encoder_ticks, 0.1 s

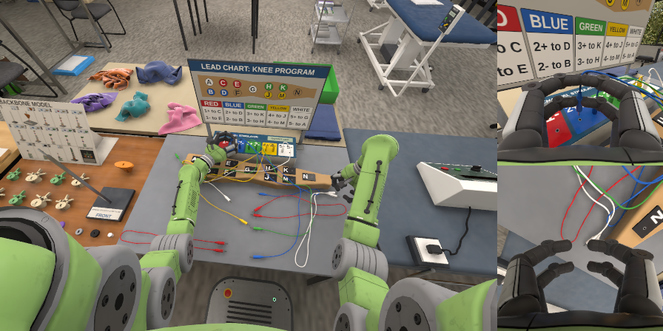R joints 15 -5 51 67 62 -150 9, 492 -311 871, 0 0 -100, 79 62 0, 20, tips 19 -18 131, 18 18 130, -18 18 130, -18 -17 130. L joints 10 3 22 56 114 -48 -2, 700 144 900, 87 -50 0, -50 -87 0, 0, tips 18 7 131, 18 -4 131, -18 -10 129, -18 9 129. Torso joints 706. Base. Camera 106 8 1542, 57 6 -82, 11 -99 0
2224,1991,2631,2813,2753,340,2145,20,19,-18,131,18,18,130,-18,18,130,-18,-17,130,2165,2080,2299,2681,3344,1501,2022,0,18,7,131,18,-4,131,-18,-10,129,-18,9,129,706,0,0,2048

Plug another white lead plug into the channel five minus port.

2224,1991,2631,2814,2753,340,2145,19,19,-18,131,18,17,130,-18,18,130,-18,-17,130,2163,2084,2292,2677,3351,1502,2013,0,18,-12,116,18,22,107,-18,15,109,-18,-16,110,706,0,0,2048
